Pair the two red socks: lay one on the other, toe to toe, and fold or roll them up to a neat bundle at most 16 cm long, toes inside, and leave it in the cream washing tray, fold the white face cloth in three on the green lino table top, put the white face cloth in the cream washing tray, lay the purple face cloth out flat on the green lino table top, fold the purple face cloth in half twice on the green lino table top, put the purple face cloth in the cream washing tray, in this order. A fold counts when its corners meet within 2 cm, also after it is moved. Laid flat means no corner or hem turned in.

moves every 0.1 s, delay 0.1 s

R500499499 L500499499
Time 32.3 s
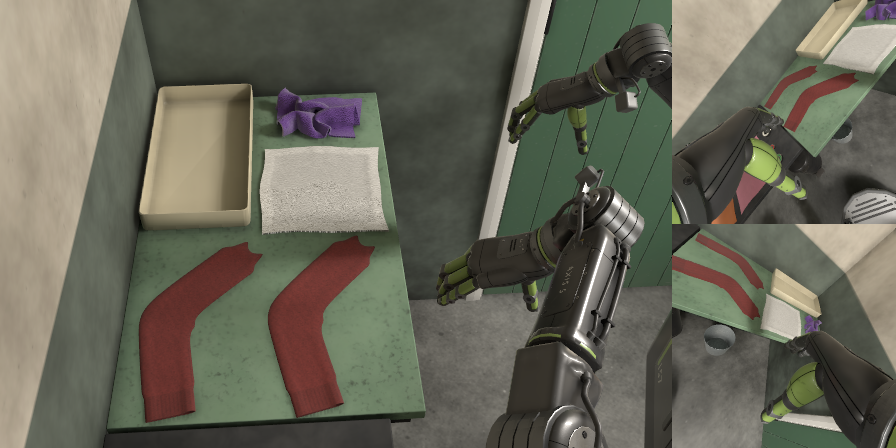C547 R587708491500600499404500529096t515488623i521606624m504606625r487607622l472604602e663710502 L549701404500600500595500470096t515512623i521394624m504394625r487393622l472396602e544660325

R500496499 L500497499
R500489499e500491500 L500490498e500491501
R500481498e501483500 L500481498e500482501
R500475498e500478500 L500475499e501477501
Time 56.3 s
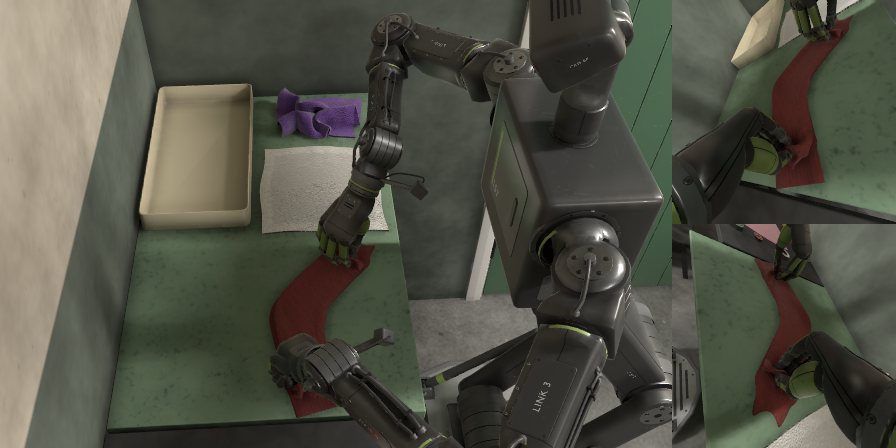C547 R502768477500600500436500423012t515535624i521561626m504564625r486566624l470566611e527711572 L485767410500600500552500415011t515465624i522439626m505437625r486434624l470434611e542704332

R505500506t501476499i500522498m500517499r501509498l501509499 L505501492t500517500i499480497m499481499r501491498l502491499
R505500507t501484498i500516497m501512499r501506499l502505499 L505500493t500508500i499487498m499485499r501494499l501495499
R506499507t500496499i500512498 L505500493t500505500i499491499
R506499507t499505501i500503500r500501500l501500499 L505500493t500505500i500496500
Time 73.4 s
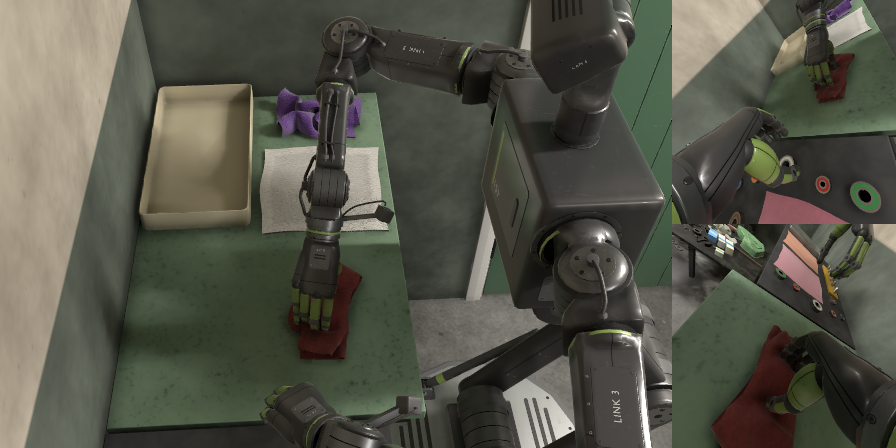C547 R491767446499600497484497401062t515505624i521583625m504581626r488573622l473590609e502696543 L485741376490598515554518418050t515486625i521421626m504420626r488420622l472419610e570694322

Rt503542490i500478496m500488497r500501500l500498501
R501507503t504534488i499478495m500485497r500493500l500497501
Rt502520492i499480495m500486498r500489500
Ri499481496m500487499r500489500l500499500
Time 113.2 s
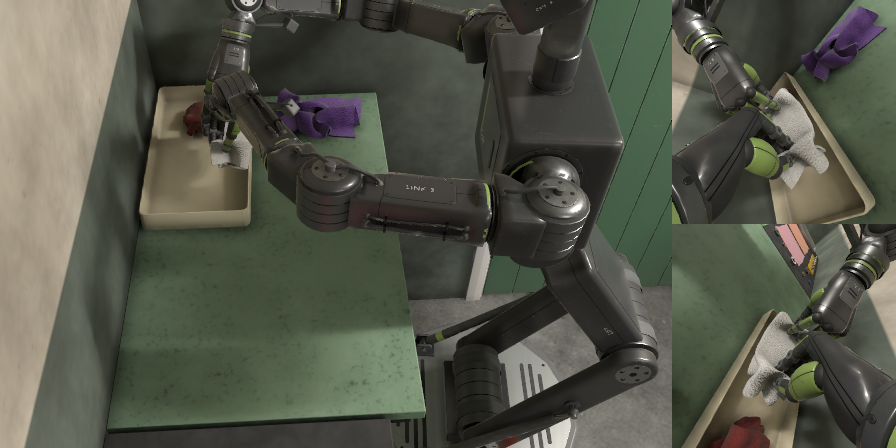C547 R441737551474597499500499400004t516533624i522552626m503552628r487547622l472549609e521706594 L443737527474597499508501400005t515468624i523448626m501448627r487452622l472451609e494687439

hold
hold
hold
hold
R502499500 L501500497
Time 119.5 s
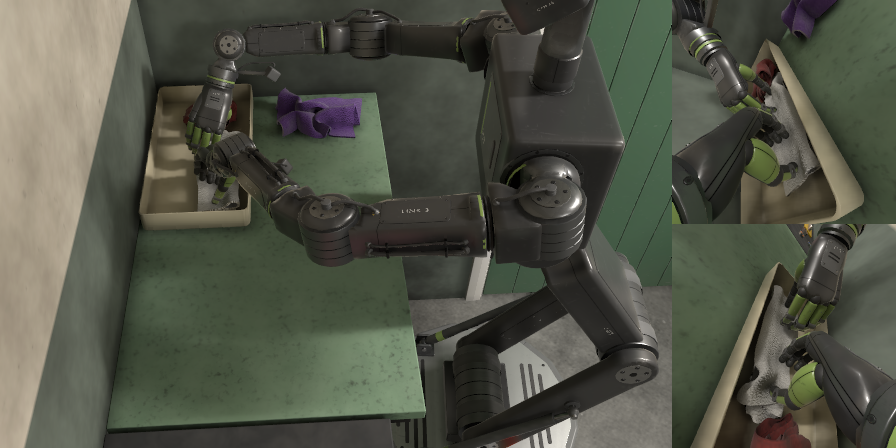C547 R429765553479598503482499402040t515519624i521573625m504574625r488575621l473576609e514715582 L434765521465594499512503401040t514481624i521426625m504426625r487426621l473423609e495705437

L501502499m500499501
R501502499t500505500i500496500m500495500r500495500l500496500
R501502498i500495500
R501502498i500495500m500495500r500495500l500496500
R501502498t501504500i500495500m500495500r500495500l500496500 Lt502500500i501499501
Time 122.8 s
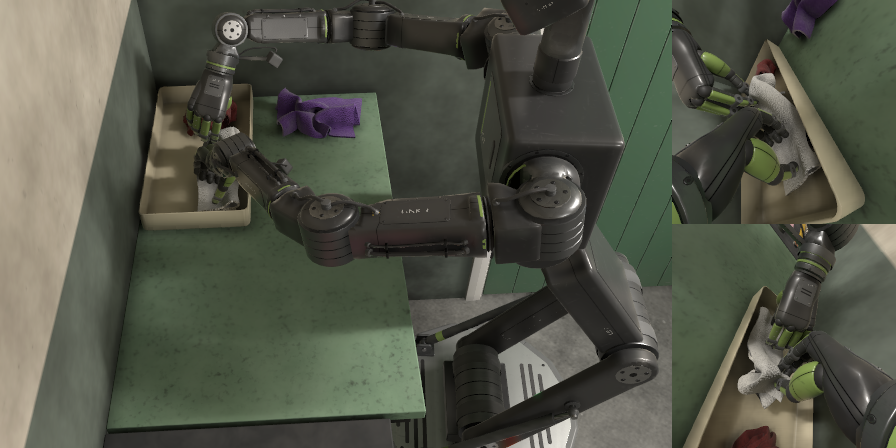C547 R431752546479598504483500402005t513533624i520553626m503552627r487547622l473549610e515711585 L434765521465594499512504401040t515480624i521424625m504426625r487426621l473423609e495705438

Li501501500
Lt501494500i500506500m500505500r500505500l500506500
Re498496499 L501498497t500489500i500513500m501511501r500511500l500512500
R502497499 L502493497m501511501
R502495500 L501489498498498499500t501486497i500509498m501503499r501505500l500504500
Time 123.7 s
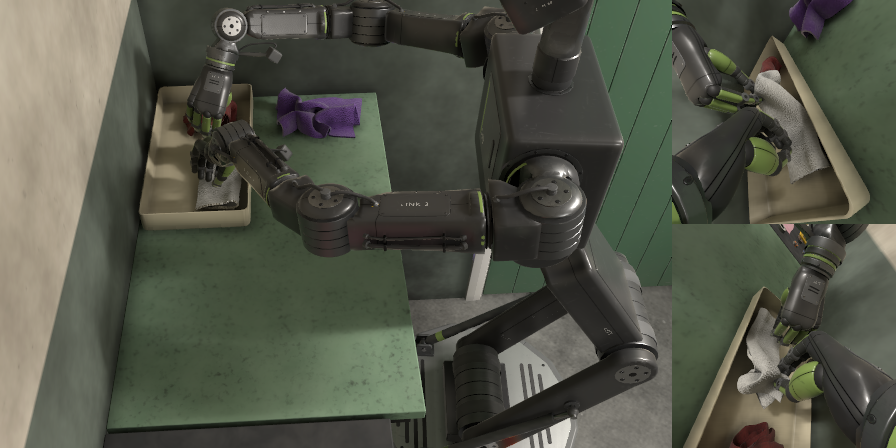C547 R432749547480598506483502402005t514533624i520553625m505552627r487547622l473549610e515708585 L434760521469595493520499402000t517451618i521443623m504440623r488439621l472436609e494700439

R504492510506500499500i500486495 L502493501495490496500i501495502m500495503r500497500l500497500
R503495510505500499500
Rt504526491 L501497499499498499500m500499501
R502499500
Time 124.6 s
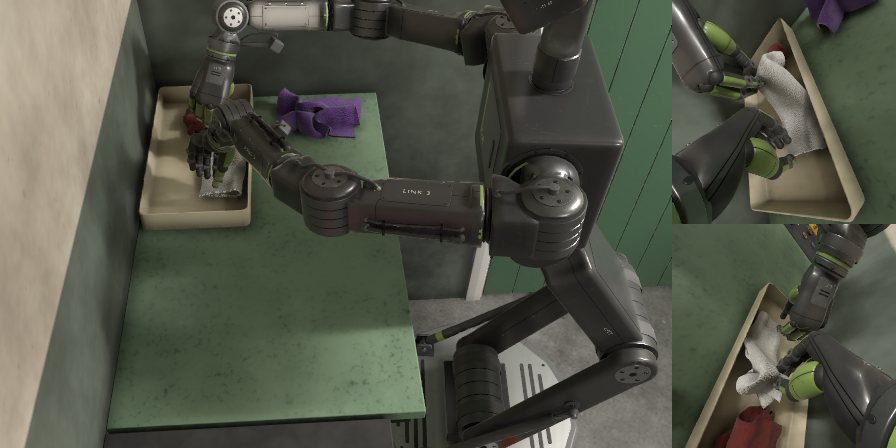C547 R433747552481597513483510402004t514532625i521552626m505551627r487547622l473549610e515706587 L435757522477596482532490406015t515468624i521438625m504438625r488437621l472435609e495698446

R501499505506500499500 L502501503
R502499507508500498500 L502502506
R502500509510500498500 L502503507
R501500509509500499500 L502503506
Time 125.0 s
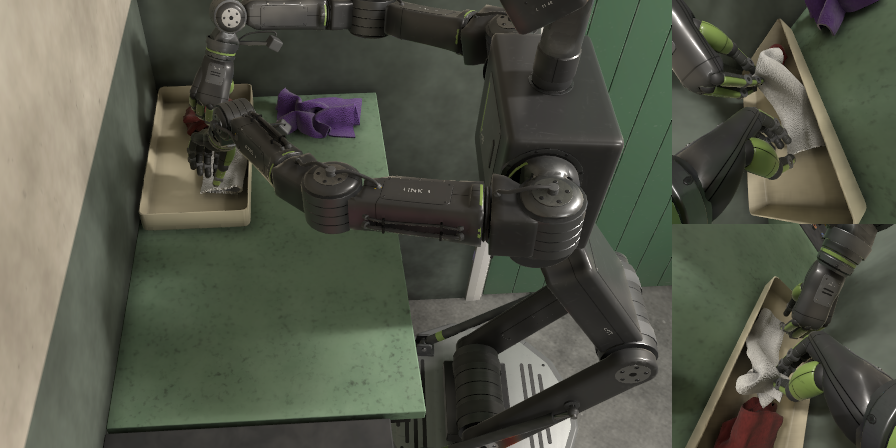C547 R433747555483596522483519403004t514532625i521552626m505551627r487547622l473549610e514704586 L435758524477596482532490406015t515468624i521438625m504438625r488437621l472435609e495699448

R501500506507500499500 L502501504
R502499502 L502499502500500500500
hold
hold
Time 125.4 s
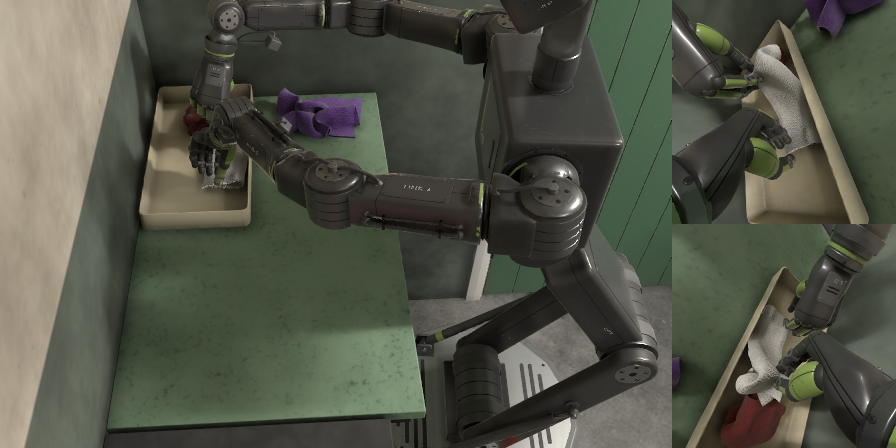C547 R433747558484594530484527405004t514532625i521552626m505551627r487547622l473549610e514703585 L435759526477596482532490406015t515468624i521438625m504438625r488437621l472435609e496700451

hold
hold
hold
L502499498
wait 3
L501498500499498500500t500496500i500504500m500505500r500504500l500505500
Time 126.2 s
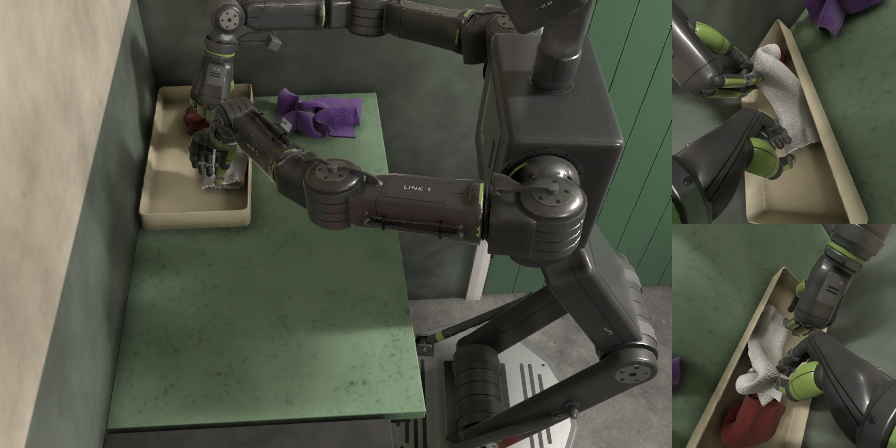C547 R433747558484594530484527405004t514532625i521552626m505551627r487547622l473549610e514703585 L435759526477596482532490406015t515468624i521438625m504438625r488437621l472435609e496700451

L501499502498497500500
L500499504497496499500t500496500i500504500m500505500r500505500l500505500
L500500505497494498500t500496500i500504500m500505500r500505500l500505500
L501499505497495499500i500504500m500505500r500505500l500505500
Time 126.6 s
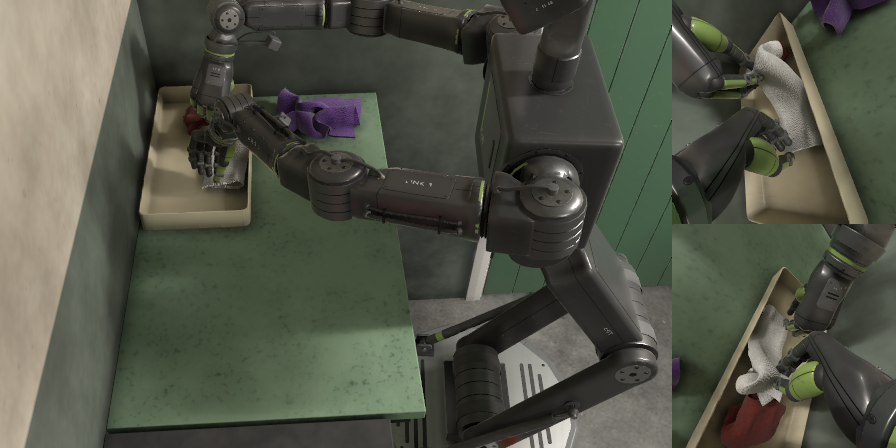C547 R433747558484594530484527405004t514532625i521552626m505551627r487547622l473549610e514703585 L434759527480595477537486408007t515464624i521442625m504443625r487442621l472440609e497699456

L501499503497496500500t500496500i500504500m500505500r500505500l500505500
R501498499 L501500501499497500500t500496500i500504500m500504500r500505500l500504500
L502503499t500496500i500504500
L502506498500500500500m500501500
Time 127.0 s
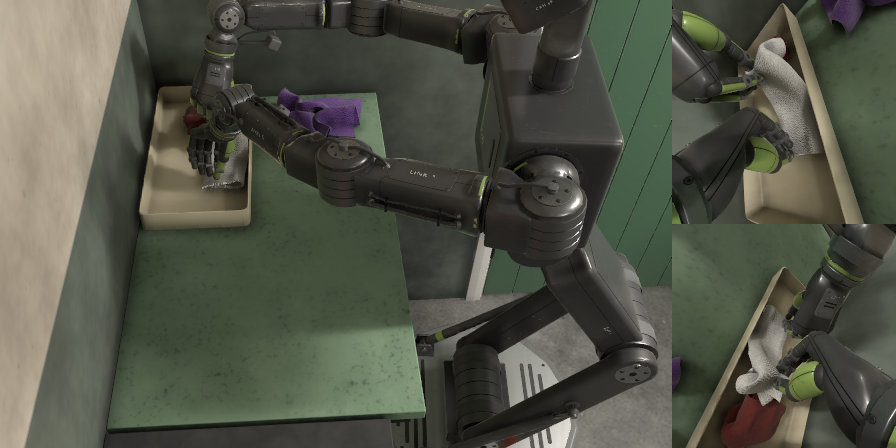C547 R433747558484594530483527405004t514532625i521552626m505551627r487547622l473549610e514703585 L434760529482595473542483411000t515460624i521446625m504449626r487448622l472446609e500700463

L502509499t501491497i499505498m500503498
L502508499t503478491i499512495m500507497
L503506499t505466482i498518491m501511495r500504500l501504500
Lt506465479i498520490m501511494
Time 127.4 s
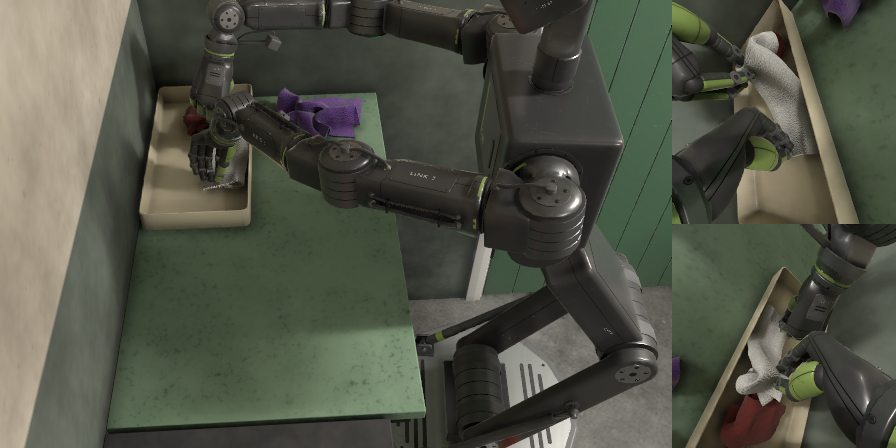C547 R433747558484594530484527405004t514532625i521552626m505551627r487547622l473549610e514703585 L434764529482595473542482411000t515455623i522448625m504451625r487449622l472447609e501702465

L502500498t506468480m501510494
hold
Ll500501500
R501500499 L502500498t505470482
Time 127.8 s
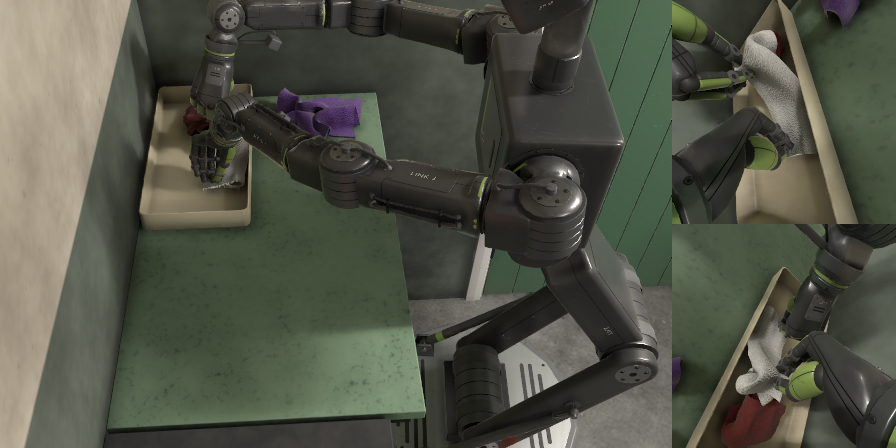C547 R433747558484594530483527405004t514532625i521552626m505551627r487547622l473549610e514703585 L434765529482595473542482411000t515452622i521448625m507451625r487453622l473451609e502702465

R501502499 L502501498
R501506499 L502502497
R501509498 L502501495
R500511497499500500500 L501501491
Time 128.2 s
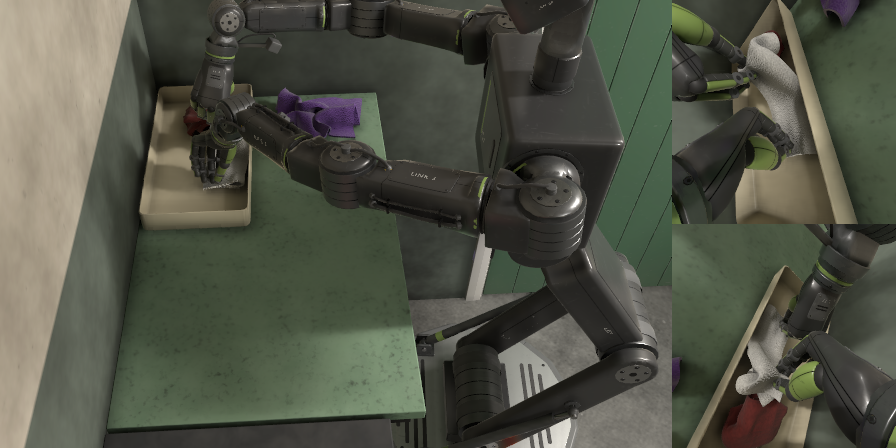C547 R433750558484594530483527405004t514532625i521552626m505551627r487547622l473549610e514704585 L434765529482595473542483411000t515453622i521448625m507451625r487453622l473451609e502703465

R500512495497500501500 L501502485
R500511491496500501500 L501502480
R499510488495500501500 L501501477
R498510486493500501500 L501502476
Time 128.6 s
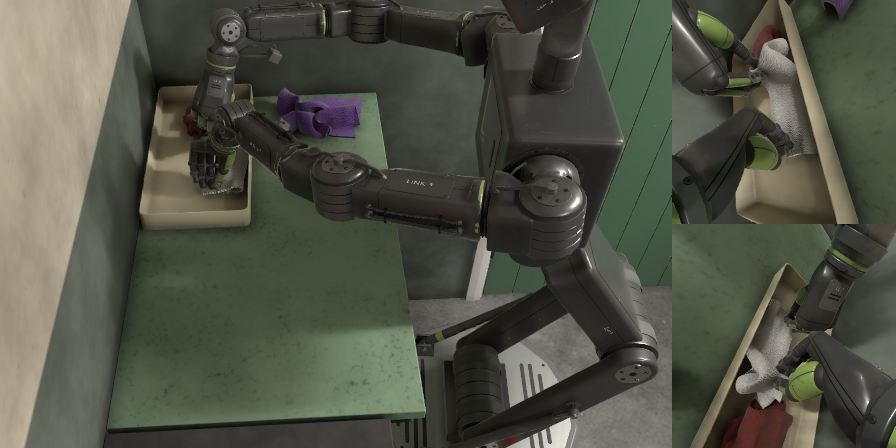C547 R433755556483595525483522404004t514532625i521552626m505551627r487547622l473549610e514707585 L434765524482595474542483411000t515452622i521447625m507451625r487453622l473451609e498702458

R497510485492500502500 L501502476
R498510486492500502500t503527490 L501502477
R498510488492500502500 L501502480
R499510489493500501500m500489494 L501502484
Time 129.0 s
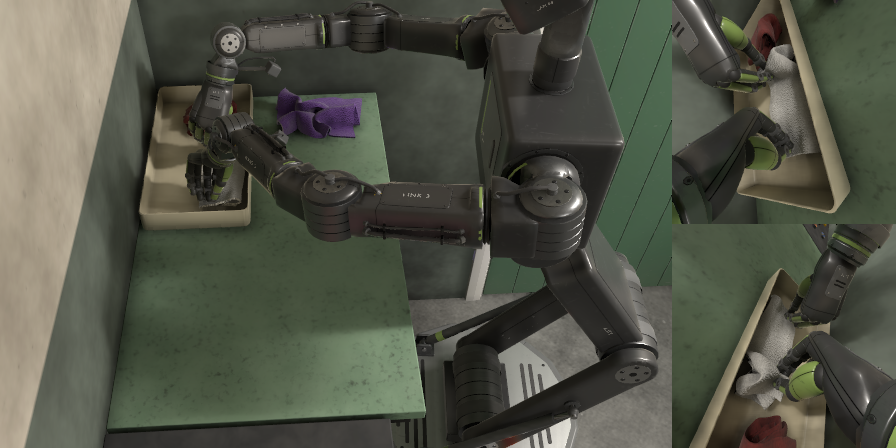C547 R431760549481597514483511402004t514533625i521552626m505551627r487547622l473549610e514711583 L434765515482595474542483411000t515452622i521447625m507451625r487453622l473451609e495701447

R500509492494500501500 L502502488
R500507495495500501500 L502502491
R500505498496500501500i499485494 L501502494
R501504499 L501502496
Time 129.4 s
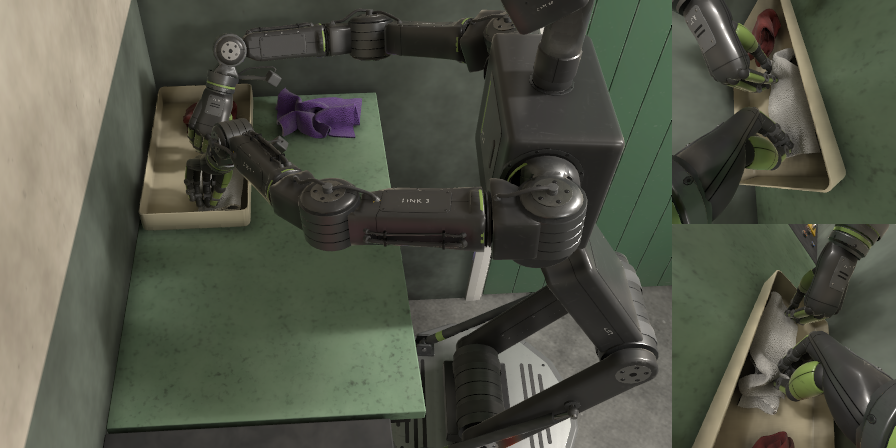C547 R430764546479598504483501402003t514533625i521552626m503551627r487547622l473549610e514716582 L434765512482595474542483411000t515452622i521448625m507451625r487453621l473451609e495701442

R502503499499500500500t503527490
hold
hold
R501503501496500500500t502526490m502490495
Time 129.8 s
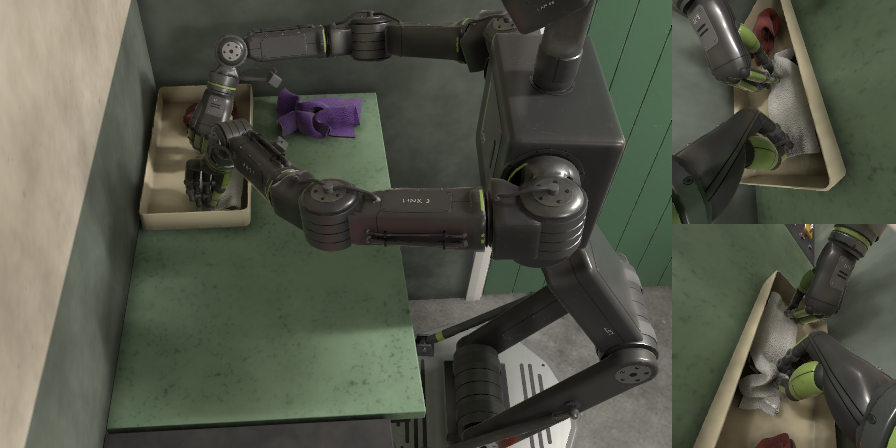C547 R430764546479598503483500402002t515533625i523552626m503550627r487547622l473549610e515716582 L434765511482595474542483411000t515452622i521447625m507451625r487453622l473451609e495701442

R501503503491500501500t502517494i497494497m501498497r499507501l499505500
R502503504490500502500t500500498i499512501m501513499r499516501l497520501
R501504506491500502500t500487500i500520500m501519499r500525500l499526500
R500503507494500501500t501483500i499518499m501520498r500518500l500518500
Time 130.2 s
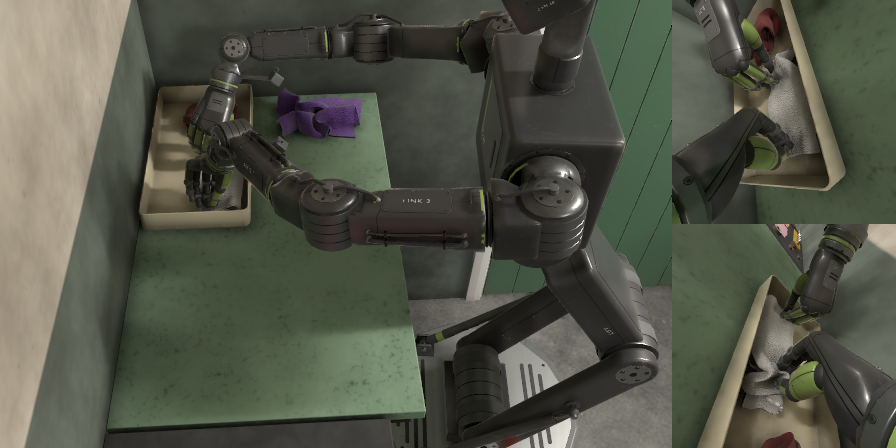C547 R430764547477597492483487402009t514534624i522559627m503558626r486557623l470560611e516718582 L434765511482595473542483411000t515452622i521448625m507451625r487453621l473451609e495701442

R500502507497500500500t501482501i498517498m501515499r501509499l501508499
R500502507t501485500i498512497m500507499r501506499l501505499
R500501508t501487500m500501500l501504499
R500501509t501488500i500499500
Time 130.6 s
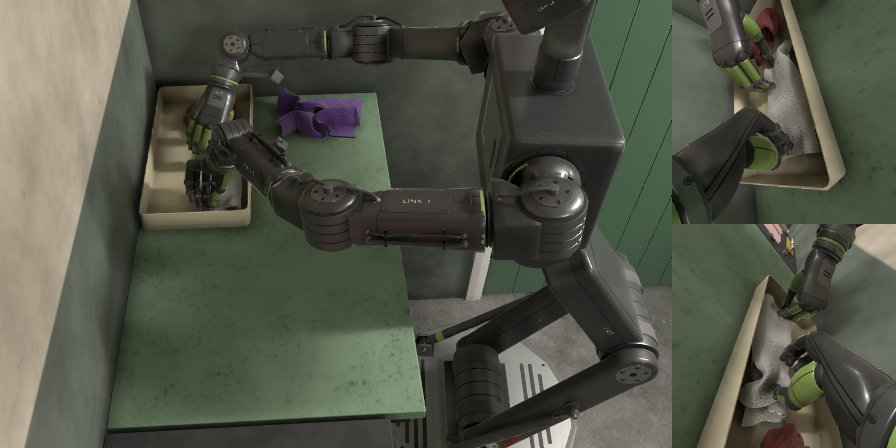C547 R429764550476596487483483403041t514521623i520578624m504575625r488573622l472575610e516719582 L434765511482595474542483411000t515452622i521447625m507451625r487453622l473451609e495701442

R500502509t501491501i501496502
R500501509i501495502
R500501509t501506501i500498501m500498500r500497500l500497500
R500501508t501519498i500494499m500495499
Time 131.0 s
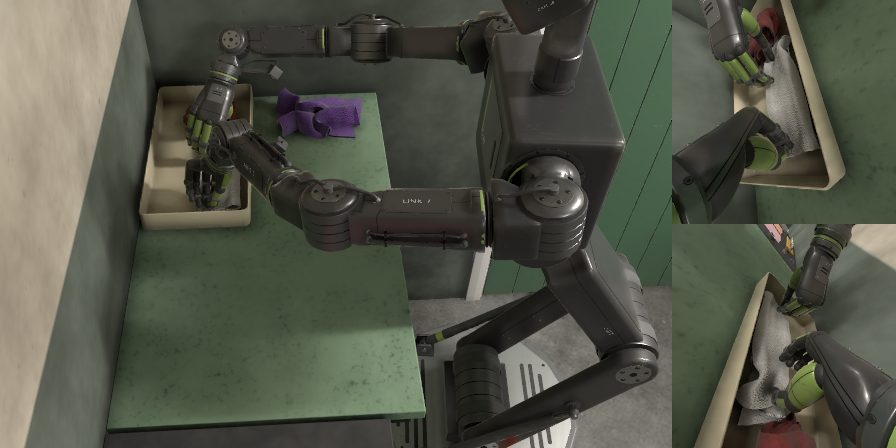C547 R429764554476596487483483403040t516519623i521575626m504574625r488574621l472576609e515717581 L434765511482595474542483411000t515452622i521447625m507451625r487453621l473451609e495701442

R500501507t502526494i500489497m500492498r500496500l500496500
Rt501517496i500492498m500494499r500496500l500496500
Rt500504500i500496500m500496500r500495500l500495500
Rt499495503i500500501m500498501r500494500l500494500
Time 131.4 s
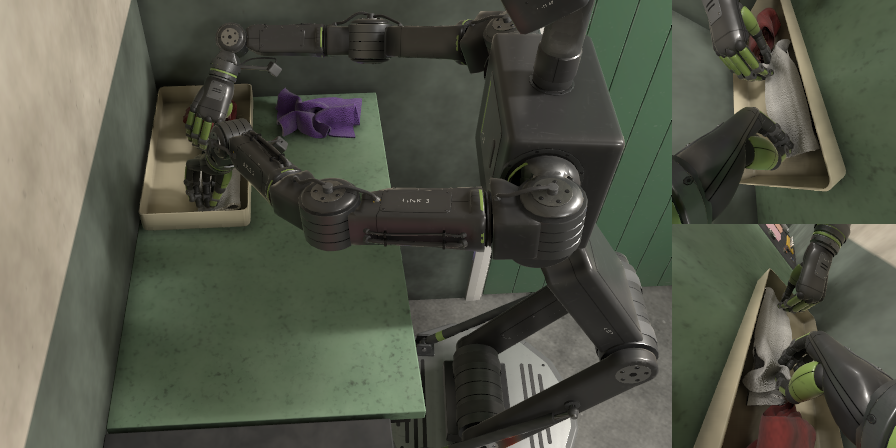C547 R428765556476596487483483403013t517540620i521568624m504567624r488570621l472572609e514717580 L434765511482595473542483411000t515453622i521448625m507451625r487453622l473451609e495701442

Rt499494503
Rt499495502m500498501r500496500l501496500
Rt500495501r500497500l501497500
R501499500t500495501
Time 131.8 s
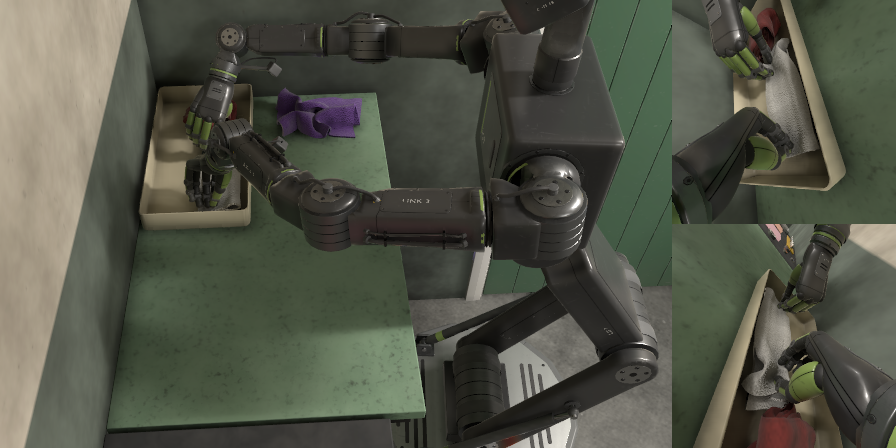C547 R428765556476596487483483403016t515535623i521568625m504565625r488564621l472566609e514717581 L434765511482595473542483411000t515452622i521448625m507451625r487453621l473451609e495701442

R501500502i500501501m500499500r500498500l500498500
R501500503
R500500505t500496502
R500500506500500500500
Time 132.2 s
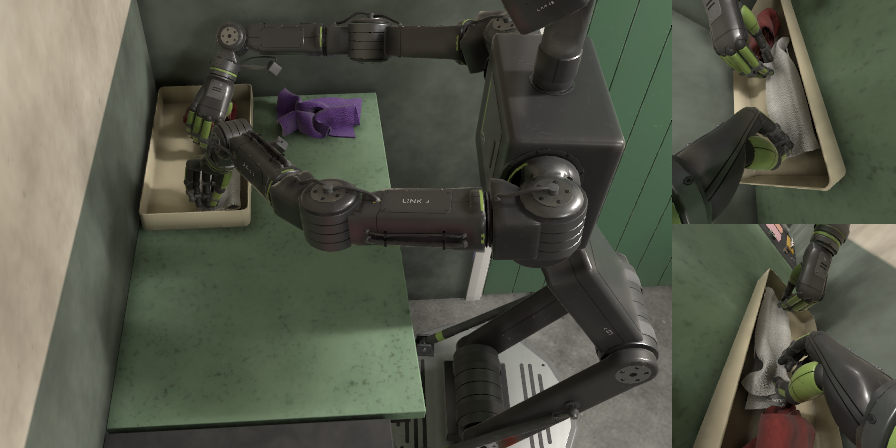C547 R428765557476596487483483403018t516534623i521569626m504565625r488562621l473564609e514716580 L434765511482595473542483411000t515452622i521447625m507451625r487453622l473451609e495701442

R500499507
R500500508t499495501i500498500m500498500r500499500l500499500
R501500505500500500500t499495501
Rl500499500
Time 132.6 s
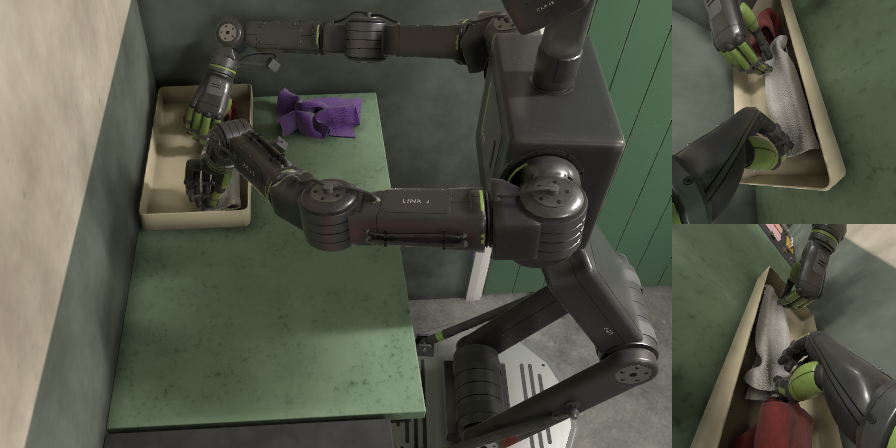C547 R427765560476596487483482403016t516535623i521569626m504564626r488561621l472563609e512715579 L434765511482595474542483411000t515452622i521447625m507451625r487453622l473451609e495701442

Rt499495501r500499500l500499500
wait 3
R502498501
R501496501
R501493500 L501499497
R502489498 L501495497
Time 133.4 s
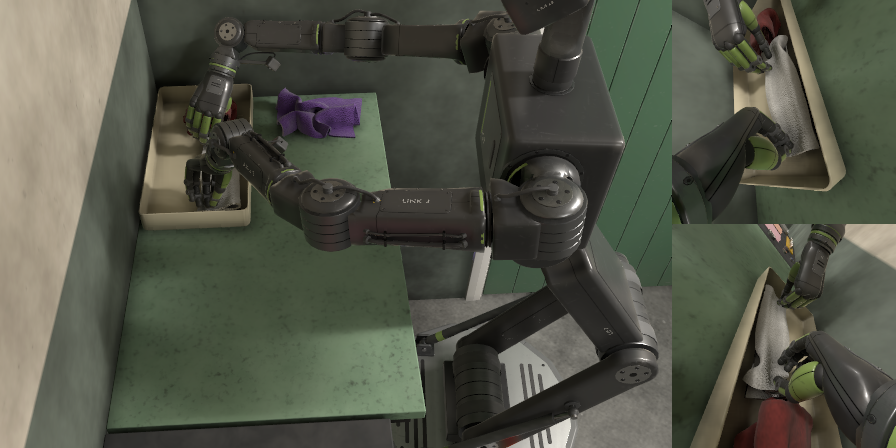C547 R427764560476596487483482403016t516535623i521569626m504564626r488560621l472562609e512714578 L434765511482595474542483411000t515452622i521447625m507451625r487453622l473451609e495701442

R502485498 L502489497
R502482498i500499500 L502484498
R503485497501499500500 L502485499501502500500
R505491497502499501500t500489501i500506500m500511500r500513500l500514500e501495506 L503490500502504501500
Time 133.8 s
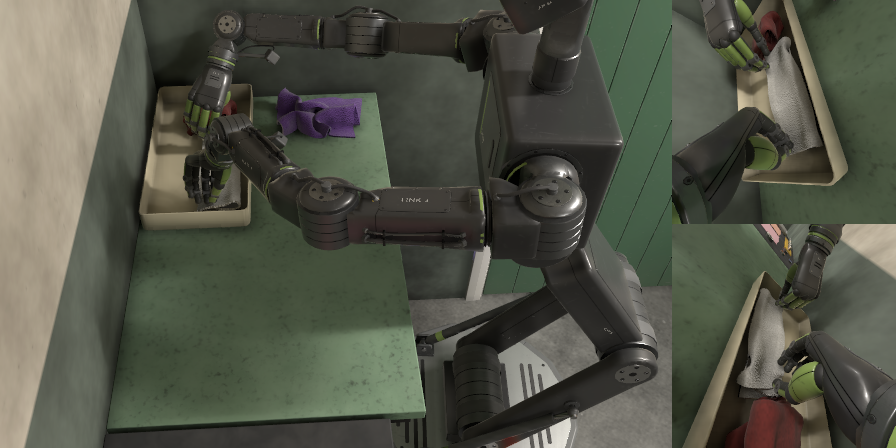C547 R427759560477596487483483403020t515531624i521568626m504563626r488560621l472562609e513713581 L434761511482595473542483411000t515452622i521447626m507451625r487453622l473451609e494699441

R506492497503498502500 L505490502504507502500
R508490497504496502500r500512500 L506486504505509502500
R509488495505496502500t500496500l500505500 L506484504506511502500t504473484i498519491m498508496r500496500l500496500
R510488496506496502500l500502500 L506484504506512502500t502481489i499514494m497505497
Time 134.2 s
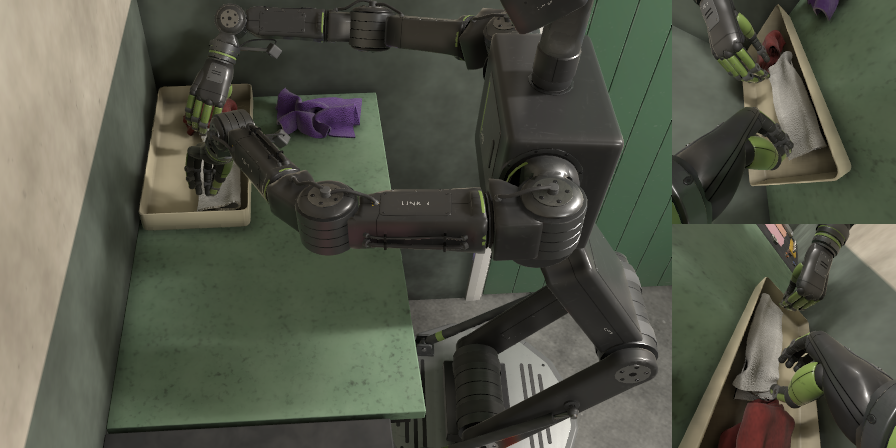C547 R429755560475596490487487402037t515521625i521573626m504573626r488572621l472575609e515712585 L435756513478595480533488406000t515452622i521447626m507451625r487453622l473451609e494698437

R510488496505496502500 L506485503506511502500t501489493i499510496m498503498
R508489496505496502500 L506486504506510502500t501498498i499504499m499500500
R506491497504497501500 L505489503504508501500t500505501i499500500m500498501
R505494498 L503493501502505501500t500504501
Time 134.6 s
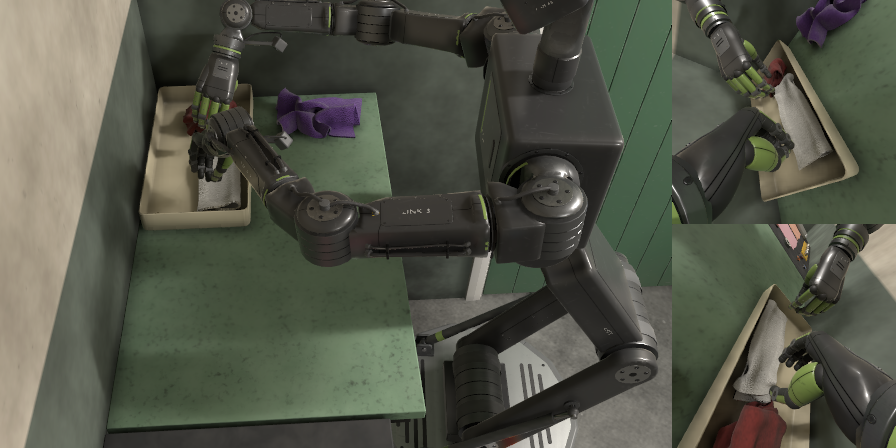C547 R433751559473596497493495400039t515520625i521574626m504574626r488574621l472577609e518711589 L437750515472596493517498402000t514453621i522447626m503451624r487449621l473447609e494699432

R503496499501499500500 L502496499501502500500i500501500
R502498499 L502498499501501500500
hold
L501499499
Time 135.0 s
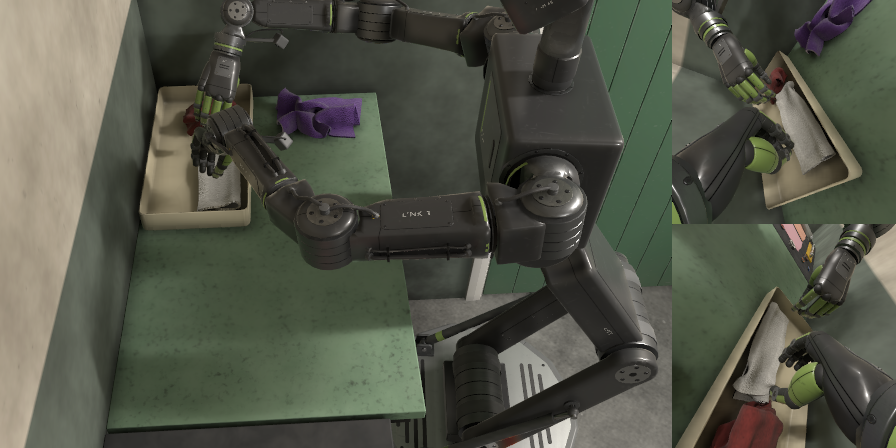C547 R434750558472596498495497400039t515520625i521574626m504574626r488574621l472577609e519710590 L437748516471596496512500401000t514456622i522447626m503450625r487449622l473447609e494699431

Rt500506500i500494500m500494500r500495500l500495500 L501499500500499500500
R502500500501501500500 L500501501499497500500i500501499
R503503501502501499500t500506500i500493500m500494500r500495500l500495500 L499503503497495499500t501499500m501501500
R504505502503502497500t500505500i500493500m500494500r500495500l500495500 L498505505496492498500i499501500
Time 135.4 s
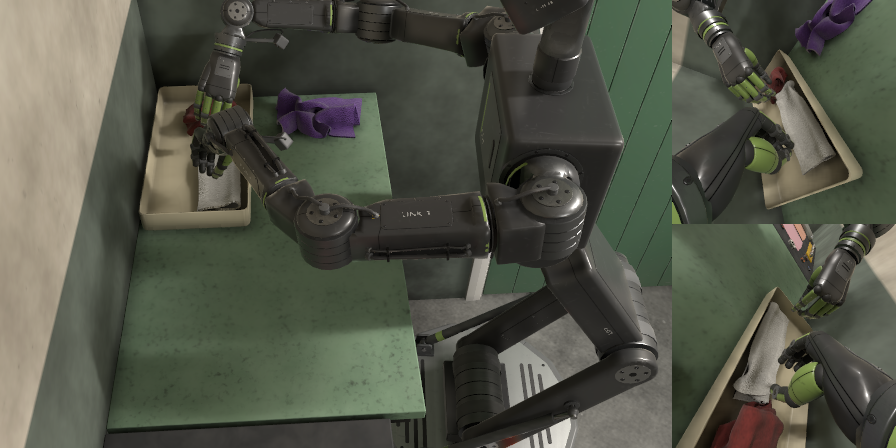C547 R434750559472596499495497400031t515524625i521570626m504570626r488571621l472573609e519710590 L437748516471596495514499401000t514457622i522448626m503449625r487449622l473447609e494699432

R505506503503502497500t500505500i500493500m500494500r500495500l500495500 L497507507495490498500
R505507503504502497500t500505500i500493500m500494500r500495500l500495500 L497508508494489498500
R506508503504503497500t500505500i500493500m500494500r500495500l500495500 L497509508494489498500i500502499
R506507503504503497500t500505500i500493500m500494500r500495500l500495500 L497508508495489499500i500502499m500501499
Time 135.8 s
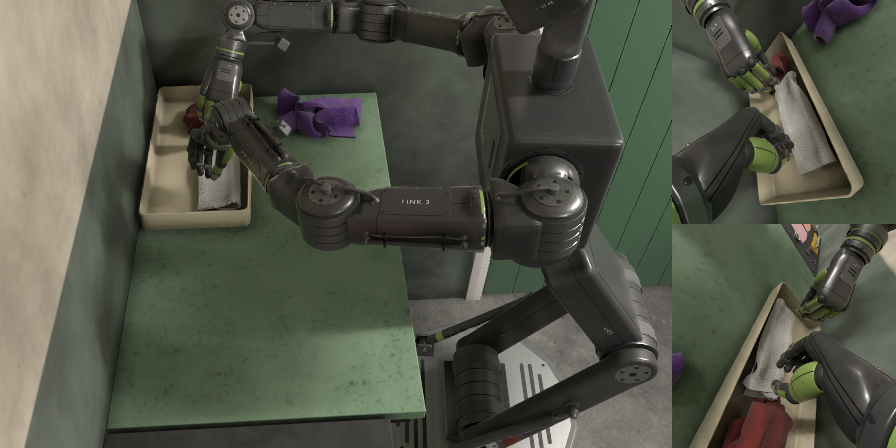C547 R435753560477597504492502400017t515529625i521561626m504563626r488565621l472567609e519710590 L435752519476596484528491404000t514457622i522447626m504450626r487449622l473447609e494698441

R505507503504502497500t500505500i500493500m500494500r500495500l501495500 L497508506495490499500i500502499
R504507501503501498500t500505499i500493499m500494499r500495500l501495500 L498508504496493499500
R503507499502501498500t500505499m500494499r500495500l500495500 L500508502498496500500
R502508499t500505500m500495500r500495500l500495500 L501508500
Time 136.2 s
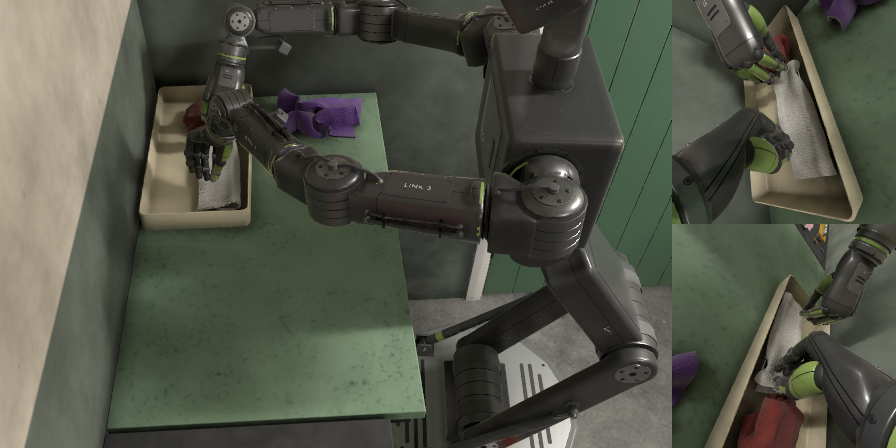C547 R437758562481598510488508401002t515536624i521552626m504554625r488558622l473560609e519711590 L434757522482595473541483411000t514457622i522448626m504450625r487449622l473447609e497699453

R501508499r500495500l500495500 L501508498500500500500
R501509499t500503500r500495500l500495500 L501509498
R501510499t500505500i500496499m500495500r500495500l500495500 L502510499t501498500
R502510499t500506500r500495500l500495500 L502511499
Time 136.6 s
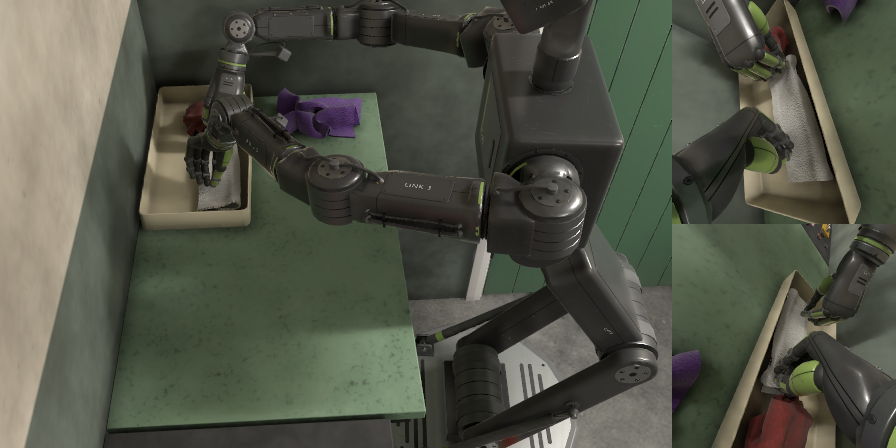C547 R437762562482598511488509401000t515539625i521551625m504550626r488552622l472554609e519713589 L433761522482595473542483411000t514457622i522448626m504450625r487449622l473447609e497701455

R502509499t500506500r500496500l500495500 L502510499i499502499m500503499r500502500l500501500
R501506500t500507499i500498499m500499499 L502506499t502485495i498510496m501506498r500504500l500504500
R500503502t502518493i499492497m500495497 L502503499t504472486i498516492m501510495
R500503506t504532485i498483493m501492495 Lt506466481i498520490m501511494
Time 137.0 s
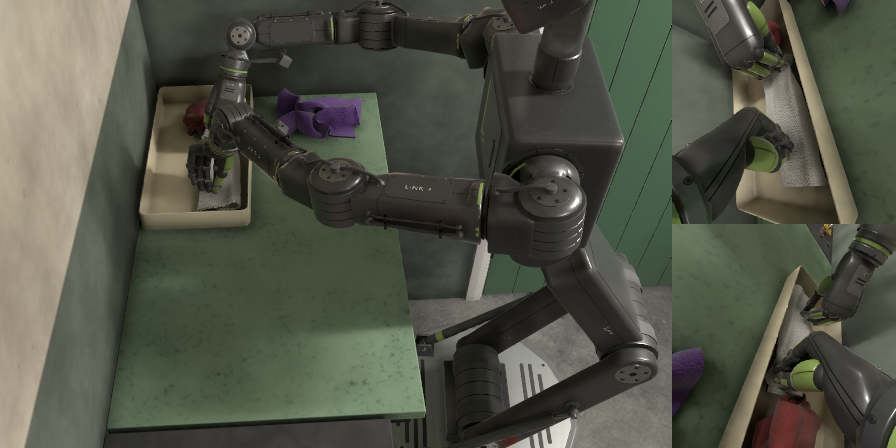C547 R437765562482598511488509401000t515541626i522550625m504547626r488548622l472549609e519714589 L434765523482595473542483411000t514456623i521449625m504451625r487451622l472449609e498703455

R499503508t505542477i497477489m501488493
R498503509t506539478
R498502508i498476488
R500499506
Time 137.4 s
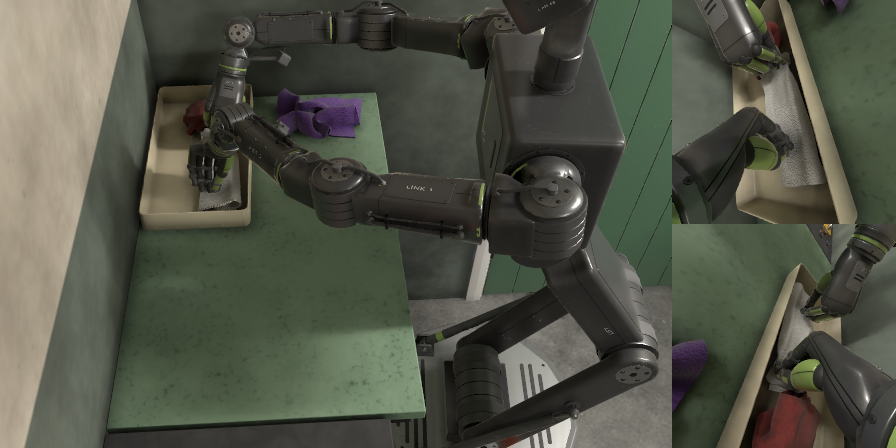C547 R436765565482598510488508401000t514547624i521551626m505547625r488547622l472548609e518713588 L434765523482595473542483411000t514452622i521448625m506450626r487453622l472451609e498703456

R501495504
R498489501501502501500
R494484497501503501500
R489482491501504502500
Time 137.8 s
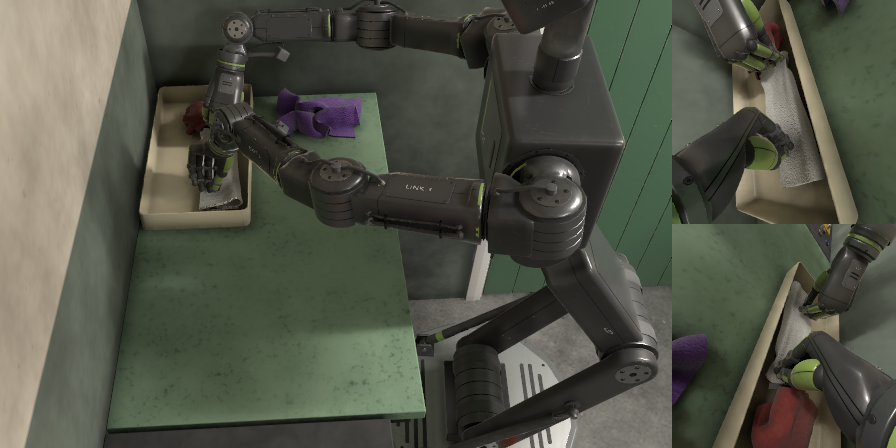C547 R435763567482598511487509401000t514547624i522551626m505547625r488547622l472548609e518713588 L434765523482595473542483411000t514452622i521449625m506450626r487453622l472451609e498703456

R486483487502506502500
R488486488502506502500
R491489491501504502500
R496494495t501497501i499499500m499504500r500504500l500502500
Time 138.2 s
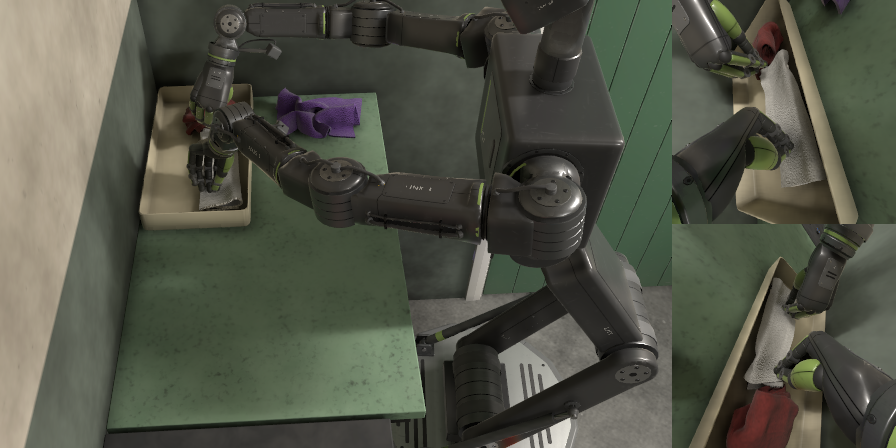C547 R430757563481597515479510403000t514547624i522550626m505547625r488547622l472548609e515710585 L434765523482595473542483411000t514452622i521448625m506450626r487453622l472451609e498703456

Rt501496501i499500500l500504500
Rt500495500i500499500
Rt500498499
Rt500501498i500497499
